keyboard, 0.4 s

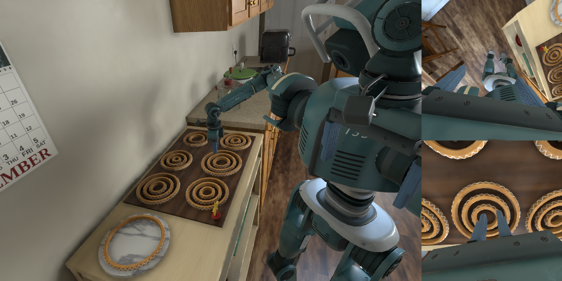R -23 639 944, 0 100 -1, 19 0 98, 22. L 210 244 273, 0 100 0, -43 0 90, 110. Base. Camera 715, -4 53 85, 100 7 0

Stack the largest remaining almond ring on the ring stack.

R> d35 f17 w52 q2
